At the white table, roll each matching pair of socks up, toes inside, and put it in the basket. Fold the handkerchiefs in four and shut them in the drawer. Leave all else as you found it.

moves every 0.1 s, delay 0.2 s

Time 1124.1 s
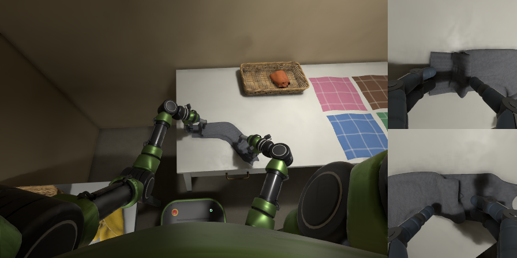C562 R567704335482595525556531423056t500462646i512536647m488536647e546650232 L506704363531595502595469505051t500535646i512466647m488467647e454646278 E497562

L499500499
R500500499
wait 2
R499499499 L500499499
R499499500 L501499499
R498498502 L503498499
R496498504 L505497499
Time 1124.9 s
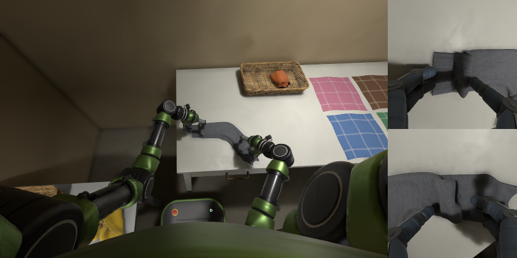C562 R568704334482595525556531423056t500462646i512536647m488536647e546650232 L506704363531595501595469505051t500535646i512466647m488467647e453646278 E497562

R494498506 L508497500
R493497508t500503500i500497500m500498500 L510496500i500501500
R492496509t500505499i500496499m500496499 L511496500t500496499i500503499m500503499
R492496510t500503500i500497500m500496500 L512496500t500498500i500502500m500502500
R491497510t500503500i500498500m500497500 L512497500500500501500t500495499i500504499m500504499
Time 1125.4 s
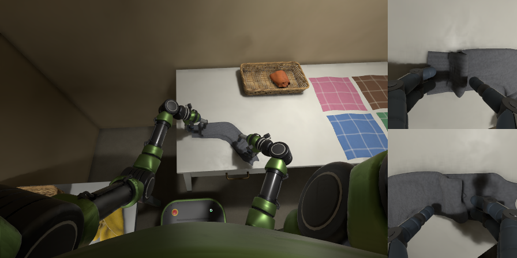C562 R566704337482595525556530423056t500463646i512536647m488536647e547650232 L508704363531595501595469505051t500535646i512467647m488467647e454646278 E497562

R491497510499500499500t500507499i500494499m500494499 L513497499t500498500i500503500m500502500
R491498510t500501500i500499500m500499500 L513497499500500502500t500497500i500502500
R492498511498500498500t500506499i500495499m500495499 L513498499500500503500t500493499i500505500m500505500
R492500510495500497500t500502500i500498500m500498500 L513500500500500506500t500496501m500504501
R492500511493500495500t500504500i500496500m500496500 L513501500500500508500t500500501i500500501m500500501
